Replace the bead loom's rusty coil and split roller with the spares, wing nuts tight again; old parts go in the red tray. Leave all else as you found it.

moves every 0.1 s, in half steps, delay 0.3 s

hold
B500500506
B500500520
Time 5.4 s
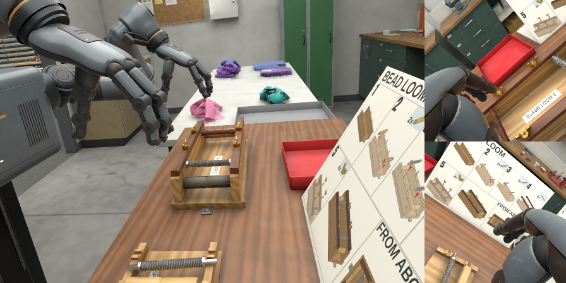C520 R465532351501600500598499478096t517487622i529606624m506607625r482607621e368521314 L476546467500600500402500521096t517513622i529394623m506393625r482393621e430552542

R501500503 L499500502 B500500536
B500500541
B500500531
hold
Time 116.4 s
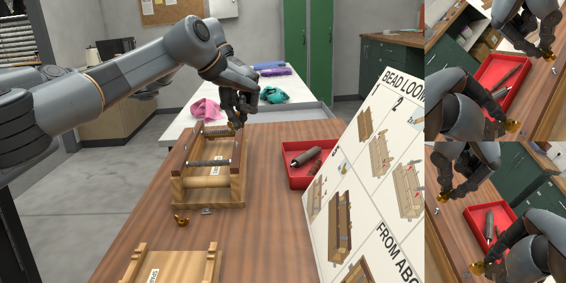C520 R508558430500600500592500540000t516539623i524552625m506545564r486542556e428529353 L513558463500600500420500559000t516459623i524447625m506455564r486457556e435549533

R499522497508500495500 L499520502e486508515
R498516499 L499516502497500498500
R500510500 L500512500
R502506501 L502506501
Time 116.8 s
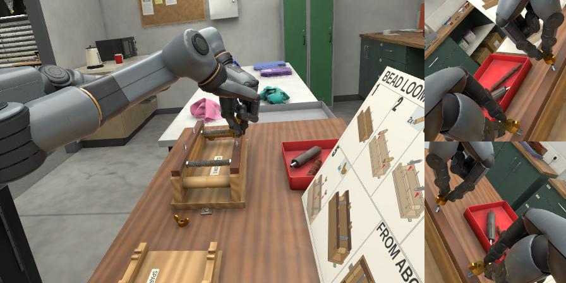C520 R509564430504600506592494540000t516539623i524552625m506545564r486542556e426534349 L514564464504600495420506559000t516459623i524447625m506455564r486457556e431552537

R502506501 L502506501
R500504500 L500504500
R499504497 L499504497
R498504499 L498504499
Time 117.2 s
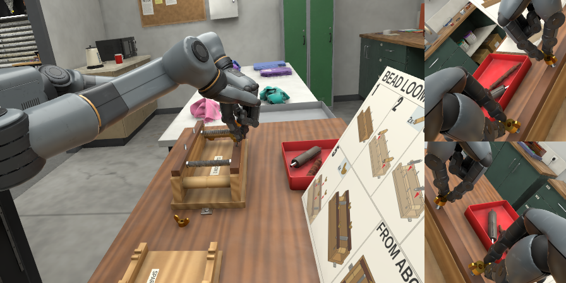C520 R509565430504600507592493539000t516539623i524552625m506545564r486542556e426535349 L514566464504600494420507559000t516459623i524447625m506455564r486457556e431553537

R499504502 L499504502
L500502500t506488496
R500502500 L500502500
R500502500 L500502500
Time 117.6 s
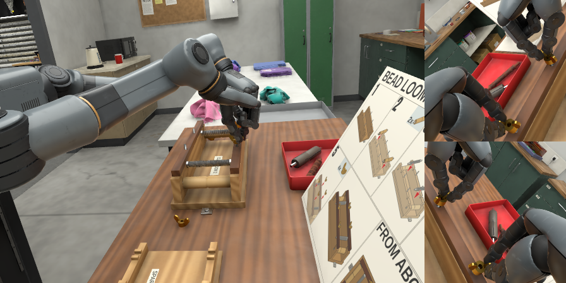C520 R509566430504600507592493539000t516539623i524552625m506545564r486542556e425535349 L514567464504600494420507559000t516459623i524447625m506455564r486457556e430554537

hold
hold
hold
R500504500 L500504500
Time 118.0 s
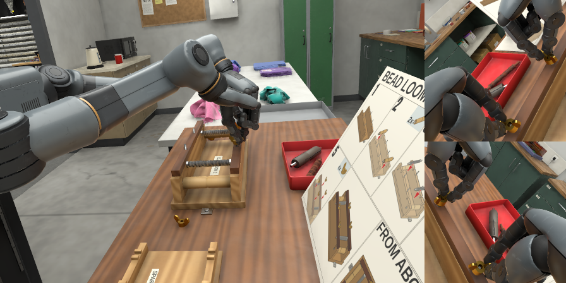C520 R509567430504600507592493539000t516539623i524552625m506545564r486542556e425535349 L514567464504600494420507559000t517460623i524447625m506455564r486457556e430554537

R500508500t504510497i499489496 L500508500t504491497i499511495
Rt501503499i499496499 Lt501497499i500504499
Rt500500499i500501500 Lt500501500i500499500
Rt500499500i500501500 Li500498500
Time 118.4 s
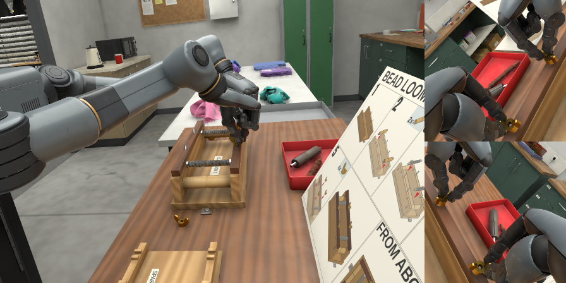C520 R509568430504600507592493539000t516539623i524552625m506545564r486542556e425536349 L514568464504600494420507559000t516460623i524447625m506455564r486457556e430554537

Rt500499500i500502500 Lt500501500i500498500
Rt501498500i500503500 Lt500502500i500497500
Rt501494500i501507499m500500502r500499502 Lt501506500i501494500m500500502r500501502
Rt502491500i501508500m500499505r500499505 Lt501509500i500493500m500501505r500501505
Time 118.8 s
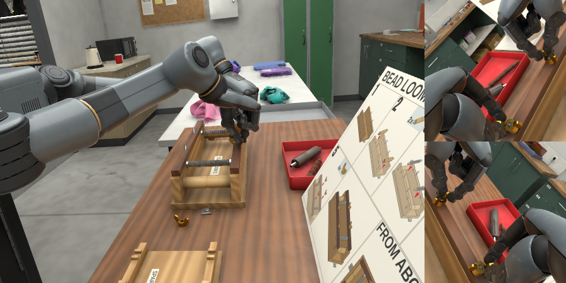C520 R509568430504600507592493539000t515537623i524554625m506545564r486542556e425536349 L514568464504600494420507559000t516462623i524445625m506455564r486457556e430555538

Rt502491500m500500506r500499505 Lt501509500m500502507r500501506
Rt501493500m500500506r500499506 Lm500501507r500501505
Rt500497500i500503500m500500506r500499505 Lt500501500i500498500m500500505r500501505
R497498498499500502500t499497500i500506500r500499504 L499500502502500501500t500503500i500494500m500500503r500501504
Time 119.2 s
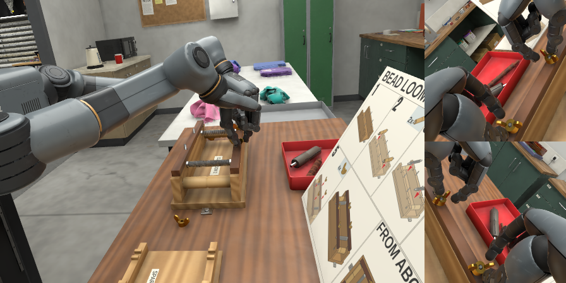C520 R509568430504600507592493539006t517530623i525561625m506544567r487541560e425536349 L514568464504600494420507559005t516469623i525439625m506456567r487458559e430555537

R492498498496500502500t499500500i500504500 L499500506503502502500t500501500i500497500m500500502
R491498499495500501500t500497500i501506500m500500501r500500501 L503498523505502503500t500505500i500494500
R489498498496500502500t500498500i500502500 L505498535t500502500i500498500r500500501
R489498498495500504500t500495500i500505500 L495498536503500502500t500506500i500494500
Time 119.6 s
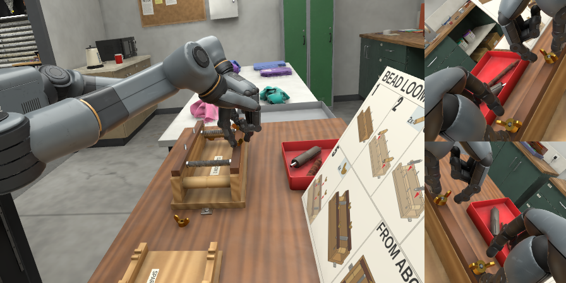C520 R508568429503600506592494540013t517525623i525566625m506544574r487540566e425536349 L514568464503600495420506559011t517473623i525434625m506457574r487460566e430554537

R492498498e503486499 L480500530505500503500
R492498498496500502500 L472498516
R490496497496500502500 L472498504503500502500
R494500499496500502500 L482498499
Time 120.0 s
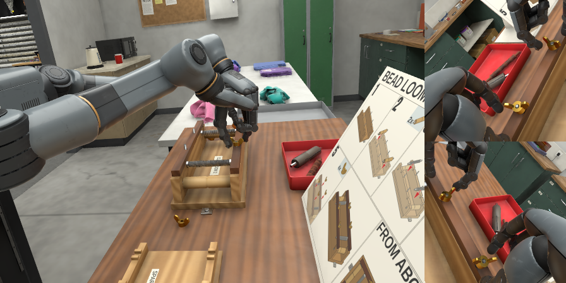C520 R506568429501600503592498540019t517522623i526571625m506544575r487540566e425535349 L513568471502600498420503560018t517478623i526429625m506457575r487460567e429553540

R498500499 L494500499
hold
hold
R495500485 L510500487
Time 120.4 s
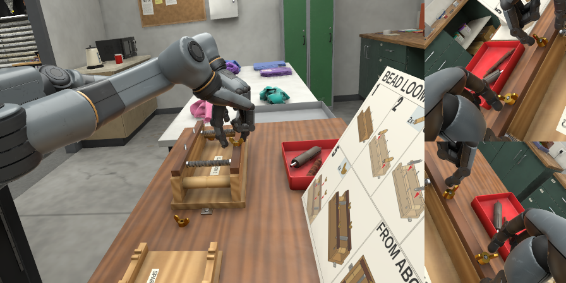C520 R505567429500600500592500540021t517520623i526572625m506544575r487540566e425533349 L508568472501600500420501560021t517480623i526427625m506457575r487460567e426553543

R490500471 L515500474
R483500469 L512500465
R474502473 L500500461i500497500
R468502488 L483500466i500496500
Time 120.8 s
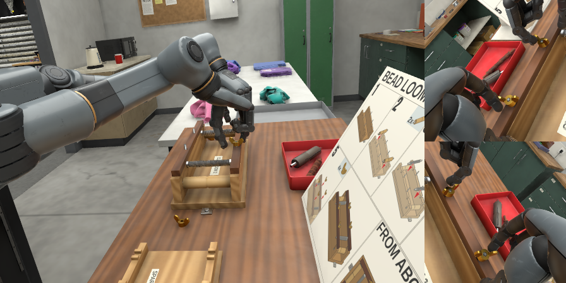C520 R503567426500600500592500540023t517520623i526575625m506544575r487540566e424533346 L510568470500600500420500560020t517480623i526430625m506457575r487460567e428553541

R464500506i499494499 L468498476
R471498525 L462498494i500498500
R483498536500500500500i499494499 L465498512
R501498542 L474500529i500502500
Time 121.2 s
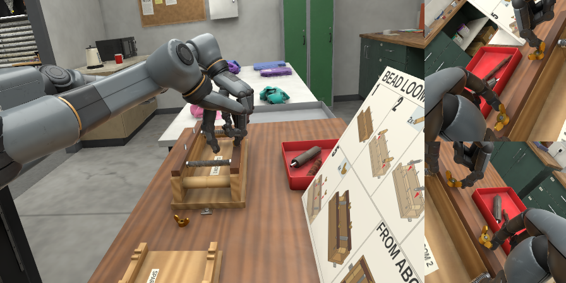C520 R498568423500600500592500539023t517520623i526576625m506544575r487540566e421533342 L507568463500600500420500560022t517480623i526426625m506457575r487460567e430553539

R517500538 L485500537
R529500526 L503500539i499505500
R535502512i500504501 L519502535i499506500
R535502493i500506501 L532502524i499507499
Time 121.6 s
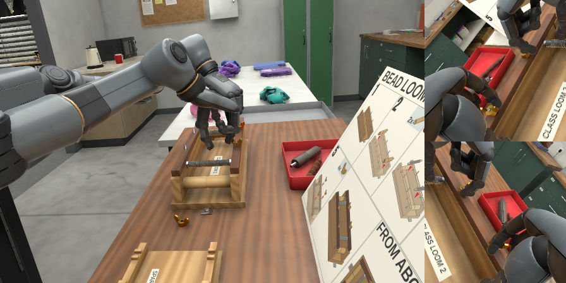C520 R497567430500600500592500539019t516520623i525567624m506544575r487540566e424533346 L502568468501600500420501560024t517480623i526422625m506457575r487460567e425554544

R529504475i501508501 L541502510
R517504464i501509501 L538502487i500501500
R502502457e484494472 L529502471i500498501
R484500460i500503501 L514502462i500495501
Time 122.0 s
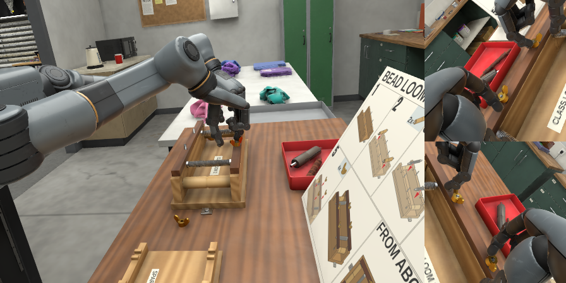C520 R503567431500600500592500540019t517520623i525568624m506544575r487540566e426534349 L506568473501600500420501560020t517480623i526431624m506457575r487460567e425553544

R470498473 L497500459i500494501
R465500493i499496500 L481500465i500493501
R466500510i499493499 L469498477i500494501
R473500526i499492499 L461498495
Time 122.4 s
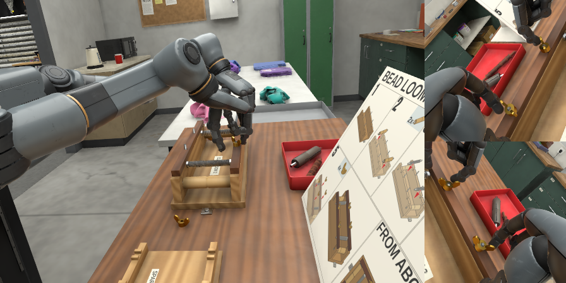C520 R501567423500600500592500540026t517520623i527580626m506544575r487540566e422533343 L510568466500600500420500560020t517480623i526431625m506457575r487460567e430553538

R484500539i499492499 L462498513
R501498545i499494499 L473500530i500503499
R518498541i500497500 L486500538
R530500525 L504500540i499506499
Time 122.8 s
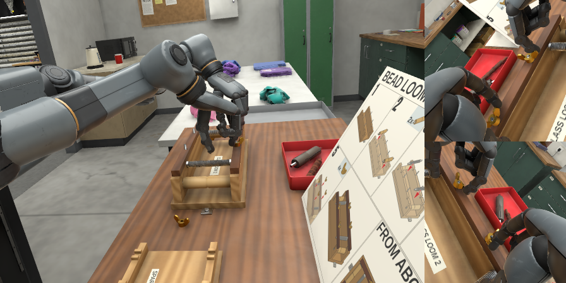C520 R496568425500600500592500538023t516520623i526575625m506544575r487540566e421533342 L505568463501600500420501560024t517480623i526422626m506457575r487460567e429554539

R537502508i500504501 L521500536i499507499
R534504490i500506501 L533500522
R527504474i501508501 L540502507i499504499
R514502462i501508501 L538504487
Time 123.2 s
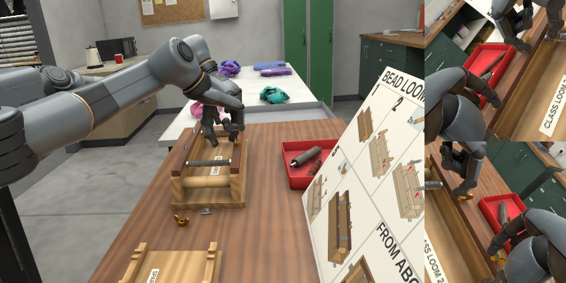C520 R501567431500600500592500539018t516520623i525565624m506544575r487540566e426534349 L503568471501600500421501561022t517480623i526426625m506457575r487460567e424554545

R500502456i500506501 L528502472i500497501
R483500462i500503500e480494467 L512500461
R469500474i500499500e479494469 L497500459i500494501
R464500495e484496479 L481500465i500494501
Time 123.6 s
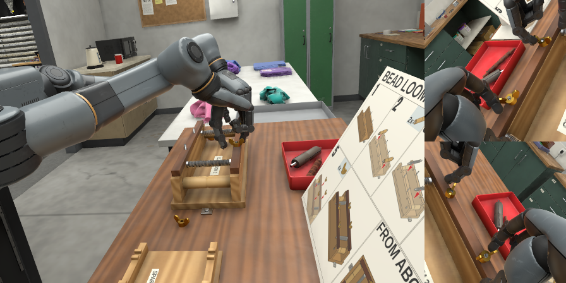C520 R504568426500600500592500540024t517520623i526576625m506544575r487540566e424534346 L510568471500600499420500560019t517480623i525433624m506457575r487460567e428553540

R467500513i499494500 L468498476i500494501
R476498528i499492499 L462500494
R485500540i499491499 L464498514
R501498545i499493499 L473500533i500503500e474496531
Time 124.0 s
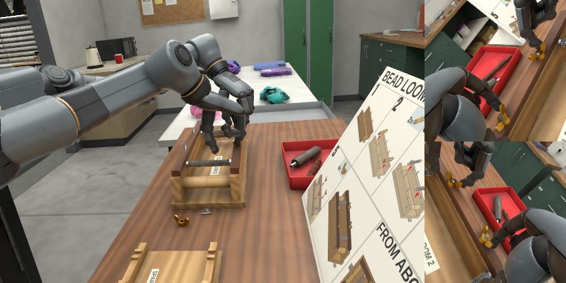C520 R498568423500600500592500539025t516520623i527580626m506544575r487540566e420533342 L508568463500600500420500560022t517480623i526425625m506457575r487460567e430554538

R518500541 L487500541i499505499e474492531
R531502526 L505500543i499506499
R537502508i500504501 L521500536i499506499
R533502487i500507501 L532500521i499506499
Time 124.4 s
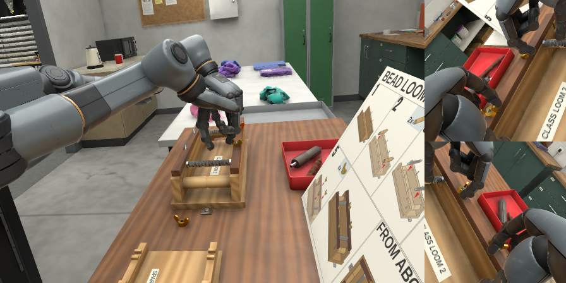C520 R497568429500600500592500538020t516520623i525568624m506544575r487540566e423533345 L502568466501600500420501561024t517480623i526422626m506457575r487460567e426554542

R525502473i501509501 L540502507i499504500
R514502464i501508501 L536502491
R504502463i500506501 L527502479i500498501
R492502467 L515502471i500495501
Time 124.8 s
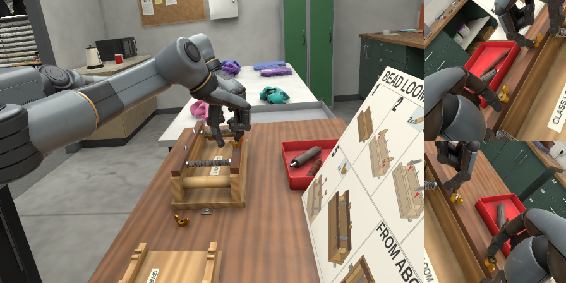C520 R503568430500600500592500540020t517520623i526570624m506544575r487540566e426533349 L507568473501600500420501560020t517480623i526431624m506457575r487460567e425553544

R484500476 L506500471i500494501
R483500485i499496500 L498500476i500493501
R485500491i499494500 L493500480i501492501
Ri499491499 L493500484i501491501
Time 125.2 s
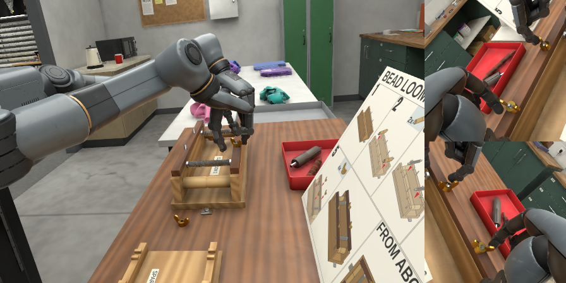C520 R502568424500600500592500540025t517520623i527580626m506544575r487540566e423534344 L511568469500600500420500560019t517480623i525433624m506457575r487460567e429553539

R493500496i499489499 Li501490501
Ri499487498 Li501489501
Ri499486498 Li501489501
R495500497i498485498 Li501490501
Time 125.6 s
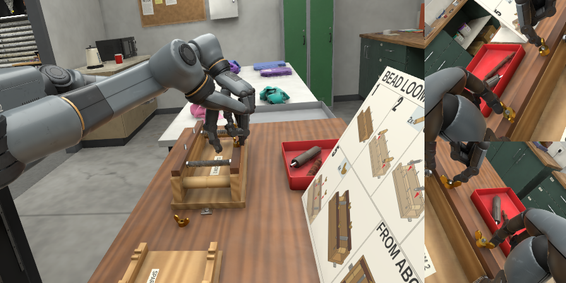C520 R501568423500600500592500539026t516520623i527581626m506544575r487540566e422534343 L511568467500600500420500559019t517480623i525432624m506457575r487460567e430553539

Ri498484498 L493498491
Ri498483498
Ri498483497
R494500499i498482497 L494496499i500500499
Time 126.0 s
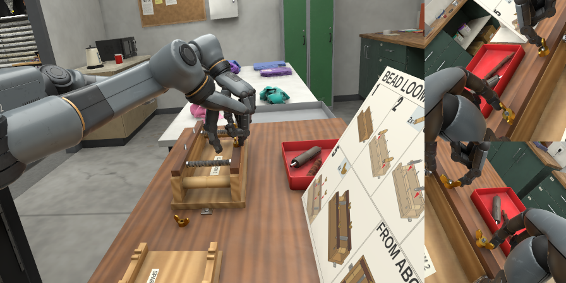C520 R501568423500600500592500539025t516520623i526579625m506544575r487540566e422534343 L511569467500600500420500560023t517480623i526425625m506457575r487460567e430553538

Ri498481496 L496496502i499505499
R502496501i498481496 L500496512i499507499
R512494503i498481496 L501492522i500501500
R505492496 L498480527t500496500i500499500
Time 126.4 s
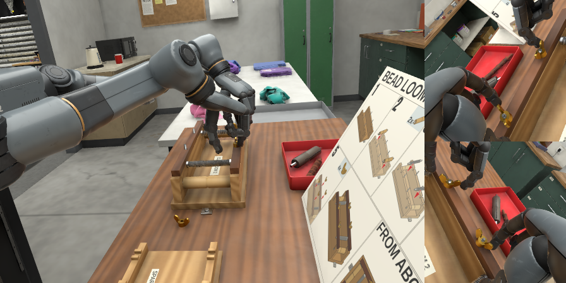C520 R501568423500600500592500539024t516520623i526577625m506544575r487540566e422534343 L510569466500600500420500560025t517480623i527420625m506457575r487460567e430553538

R486490480500498500500i499491498 L493466524
R468490460t500504500i500501500 L484466535500498500500
R459494443i501510502e456488448 L473476556t500497500
R454500436500498500500t500504500 L466494580t500497500
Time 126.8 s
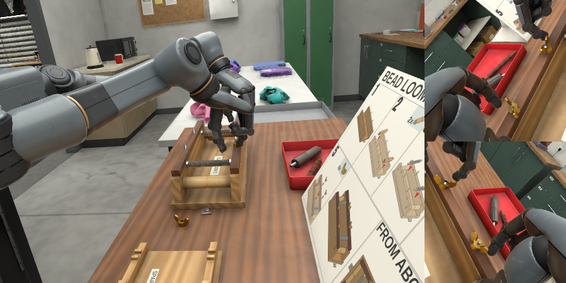C520 R502567422500600500592500539016t516520623i525561622m506544575r487540566e421533343 L511565471500600500420501560022t517477623i526421625m506457575r487460567e429552541

R449508430t500504500 L463512594500498500500t500497500
R446520426t501506499i500493499 L463532594t501495499i500508499r500500499
R446532426502498501500t500500501i500501500 L464546588501498503500t500502500i500501500r500501500
R450544428t500500501i500498501 L466556580501498503500t500500501i500504500r500500501
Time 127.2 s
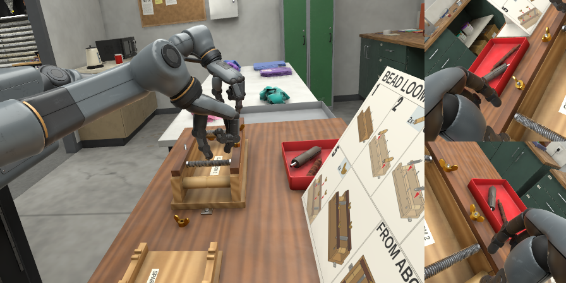C520 R492567408500600500592500540016t517525623i526571624m506544575r487540566e410532330 L503563487501600499419501559019t517474623i527420625m506457575r487460567e417550552

R454548436499498502500t501507499i500494499 L469564575t500501501i500507501r500500501
R463546448t500501500i500501501 L474560564500498500500t500495499i499506499r500499500
R471538459499498502500i500499500 L478548552t502477493i498521494m500500498r500500497
R483524474 L488530532t500501500i500503500m500500501r500500499
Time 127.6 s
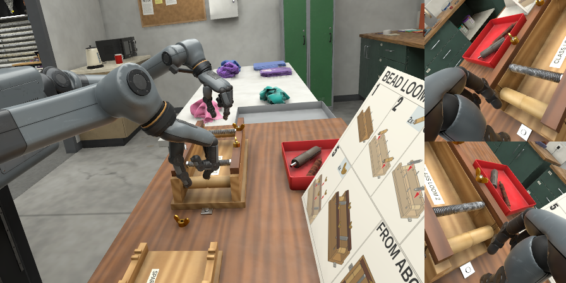C520 R482575394501600501591499541013t517526624i525568625m506544575r487540566e396532322 L496573504501600500419501558017t517474624i526425625m506457575r487460567e404551560

R493510489 L496512511i500499502m500500501r500500501
Lt499512503
L500500500i500499501
Rt500502500 Lt500499500i500501500
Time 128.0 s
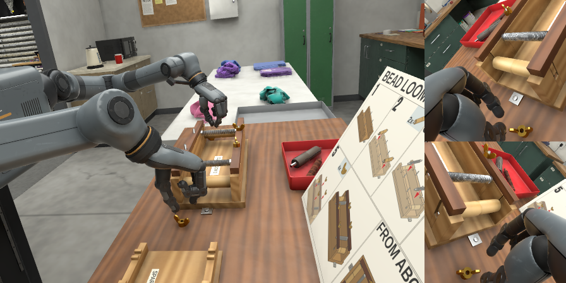C520 R477582386500600500591500543011t517527624i525566625m506544575r487540566e386530317 L493582513501600500418501557006t517468623i525435624m506457575r487460566e393552564

R502514501 L500514500t500496499i500503499
R502534501t501506499i500496499m500500499r500500499 L501534498501498503500t501492498i500507498m500500498r500500498
R502542501t500502500i500498501m500500501r500500501 L503540499t500501500i500501500m500499500r500501500
R502538501t500503499i500499500m500499500r500500501 L503534499t500498500i500503500m500500499r500500499
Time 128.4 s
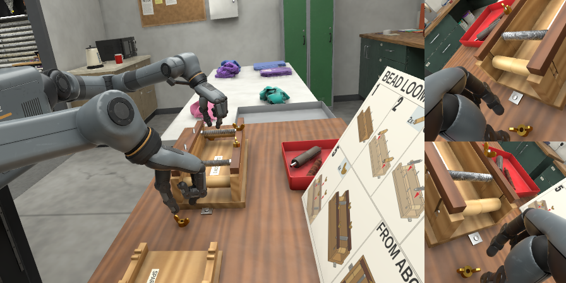C520 R477582386500600500591500542010t517528624i525566625m506544575r487540566e386530317 L493582513501600500418501557010t517472624i525434625m506456575r487459567e393552564

R499524502t499499500i500501500m500500501 L500524500t500494499i499506498m500500497r500500497
Ri500499500 Lt500502501i500499501m500501500r500500499
Lt500503501i500497501m500500502r500500502
Ri500500501 Lt499503501
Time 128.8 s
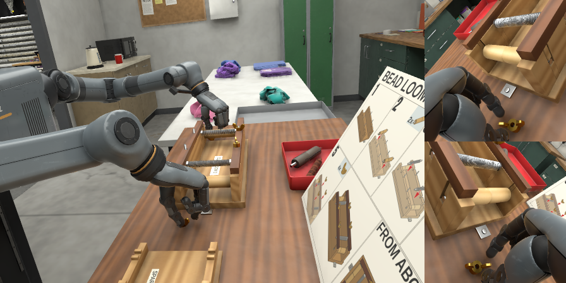C520 R477590387500600500591500542005t517532623i525564625m506543575r487540567e387535317 L493591513499600500418499557002t517467623i525441624m506456573r487460565e393555563

Rt500504500i499495500 L500500500t500496500i500504500
Ri499494500 Lt500495500
Rt500504500i499493499 Lt500495500i499505500
Rt500504500i499494499 Lt500496500i500505500
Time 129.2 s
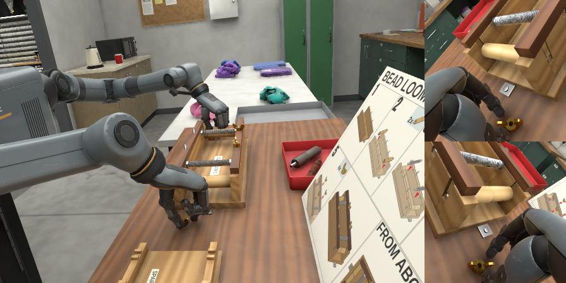C520 R477591387500600500591500542005t517532623i525562625m506544575r487540567e387535317 L493591513499600500418499557004t517468624i525439625m506456575r487460567e393555563

Ri499495500 Lt500496500i500505500
Rt500504500i499496500 Lt500496500i499505500
Rt500504500i499496500 Lt500499500i500502500
Rt501502499i500496498m500500499r500500499 Lt501495498i500506497m500500499r500500499
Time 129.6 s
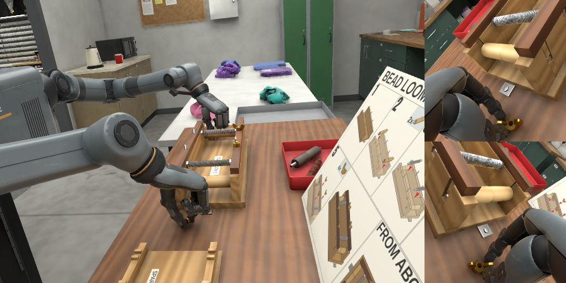C520 R477590387500600500591500542000t517536623i524555625m506544575r487540567e387535317 L493591513499600500418499557000t517463624i524445625m506456575r487460567e393555563

Rt501506497i499491496m500500497r500500498 Lt501491496i499510495m500500497r500500497
Rt502511495i499488494r500500497 Lt502487495i499512494
R500492500t502513496m500500497r500500497 L500492500m500500497r500500497
R500480500m500500497r500500497 L500482500m500500497r500500497
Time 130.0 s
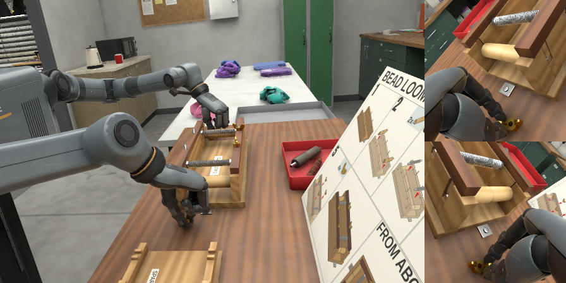C520 R477590387500600500591500542000t516537623i524552625m506544574r487540566e387535317 L493591513499600500418499557000t516461623i524447624m506456574r487460566e393555563

R500470500m500500497r500500497e498480499 L498470499m500500497r500500497e502482504
R500464500t503510496i499488495m500500497r500500497 L498462499m500500497r500500497
R500470500m500500497r500500497 L500470500
L500488500m500500497r500499497
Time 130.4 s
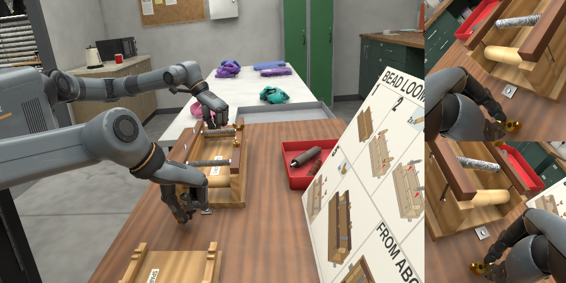C520 R477588387500600500591500542000t515539623i524552624m506544570r487540563e387534317 L493588513499600500418499557000t516460623i524448624m506456570r487459562e393554563

R500498500m500500497r500501497
Lm500500497r500499498
R500498500i499489495m500500497 L500498500
R499480509m500501498r500501499 L498480492t504489496m500499498r500499499
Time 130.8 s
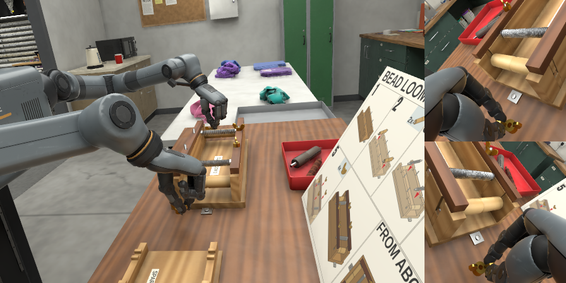C520 R477583387500600500591500542000t515539622i524551624m506544567r487540559e386531317 L493583513499600500418499557000t516460623i524448624m506456567r487459559e394551564

R501454522 L494456478
R502434536 L491436464
R502424548500502500500 L488426453500502500500
R500426563 L486430441
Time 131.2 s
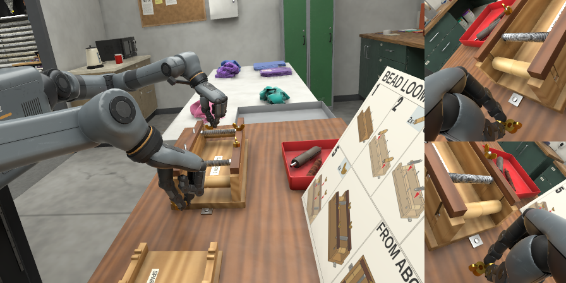C520 R477578389500600500591500542000t515539622i524551624m506545564r487542557e388530318 L492579511499600500418500557000t516460623i524448624m506455564r486458557e395550564

R501438577 L484442425500502500500
R503454588500502500500e568496538 L481458414
R505472594e572494547 L480474409500502500500
R504488595t504511497r500501499 L480488409
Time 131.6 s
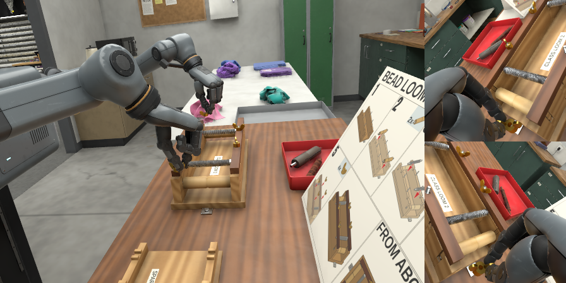C520 R477563402500600500591500541000t515539622i524551624m506545564r487542557e398528323 L489564497500600500418500558000t516460623i524447624m506455564r486457557e402546562

R503496593501502498500 L480496412500502500500
R500500582 L480500421
R501500566 L484500437498502499500
R499500541500500500500 L491498460
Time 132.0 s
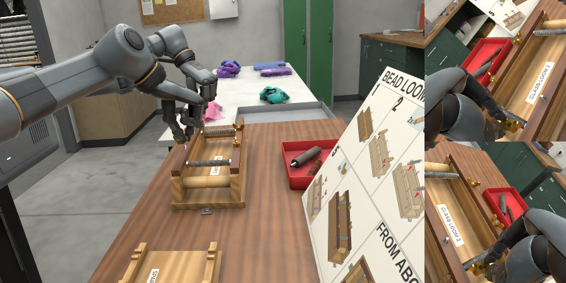C520 R478559421500600500592500540000t516539623i524551624m506545564r486543556e410527331 L486560480499600501419499558000t516460623i524447624m506455564r486457557e410546558

R500498516 L496498484
hold
R498500499
hold
